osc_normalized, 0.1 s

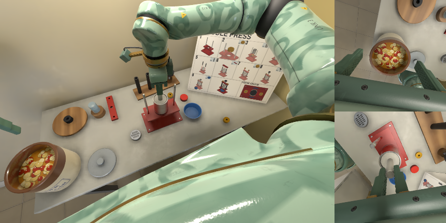R 407 -135 217, 0 -1 -100, 95 -32 0, 17. L 421 343 253, 0 1 -100, 0 -100 -1, 110. Base. Head -26 60. Camera 124 -29 583, 45 -22 -87, -43 -90 0

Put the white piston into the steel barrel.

[0.000, 0.000, -0.082, 0.000, 0.000, 0.000, 1.00, 0.000, 0.000, 0.000, 0.000, 0.000, 0.000, -1.00, 0.000, 0.000, 0.000, 0.000, 0.000]
